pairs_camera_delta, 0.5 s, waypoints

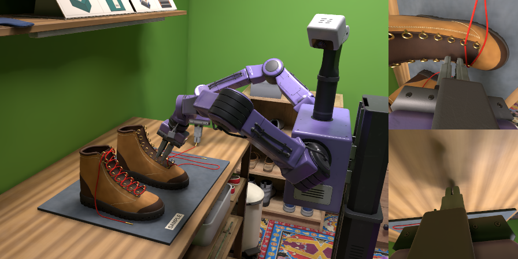R 14 49 1783, -11 99 8, 96 13 -25, 3. L -113 90 1364, -43 79 44, 83 54 -15, 12. Base. Camera 671, 4 -94 -34

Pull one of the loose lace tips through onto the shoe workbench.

R: position x=-4 y=+5 z=-12 rotation rx=+6.3 ry=+0.8 rz=-1.6 grip=+23 | L: position x=+0 y=+0 z=+0 | base forward=+0 left=+0 turn_left=+0.0
